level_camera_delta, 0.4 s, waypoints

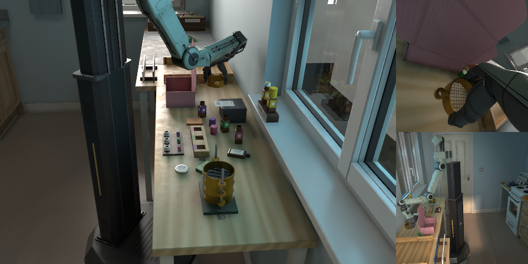R 110 680 1817, 10 99 12, -86 3 51, 96, tips 20 1 149, 27 116 150, 5 117 150, -16 111 145. Base. Camera 770, 1 48 88, 100 -2 0

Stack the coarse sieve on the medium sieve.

R518447418500547496485t501516501i499490501m500494500r500500500 B500500500
